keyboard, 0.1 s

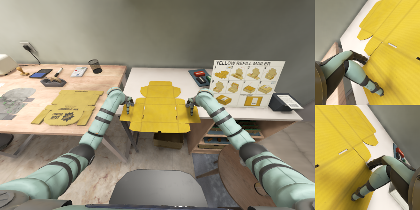R 216 555 440, 1 99 -10, -3 10 99, 81, tips 13 -11 103, 18 88 105, 4 83 106. L -186 555 451, -1 100 -10, -10 -10 -99, 81, tips 13 11 103, 18 -88 105, 3 -84 107. Base. Head 1 47. Camera 574, 0 76 65, 100 0 0

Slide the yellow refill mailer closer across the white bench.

R> f2 w3 middle -1 3 -1 L> f2 w3 index 0 -1 0 middle 0 -2 -1 B 1 0 0.0
